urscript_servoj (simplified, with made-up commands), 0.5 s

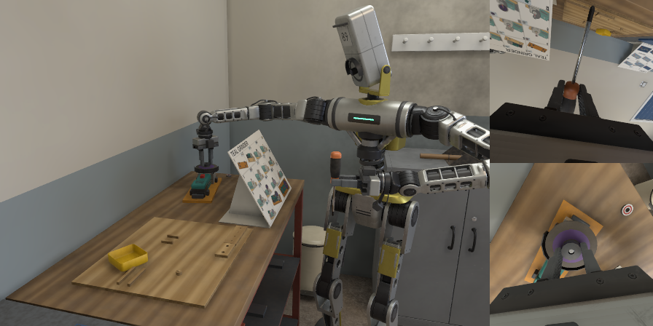R joints 109 107 -110 72 -95 87 67, 215 -691 105, 0 0 -100, -98 20 0, 35. L joints 61 63 -91 128 -84 -15 149, 409 46 216, 50 -87 0, 87 50 0, 26. Torso joints 466. Base. Camera 1433 539 584, -74 -61 -27, -63 77 -1
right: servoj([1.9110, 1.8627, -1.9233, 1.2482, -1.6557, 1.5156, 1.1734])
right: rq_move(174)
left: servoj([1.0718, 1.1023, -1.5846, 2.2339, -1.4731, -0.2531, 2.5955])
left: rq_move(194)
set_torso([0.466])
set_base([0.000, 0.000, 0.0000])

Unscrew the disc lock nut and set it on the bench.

right: servoj([1.9288, 1.8668, -1.9328, 1.2495, -1.6626, 1.5190, 0.0070])
right: rq_move(255)
left: servoj([1.0696, 1.1016, -1.5845, 2.2325, -1.4782, -0.2542, 2.5994])
left: rq_move(253)
set_base([0.000, 0.000, 0.0001])
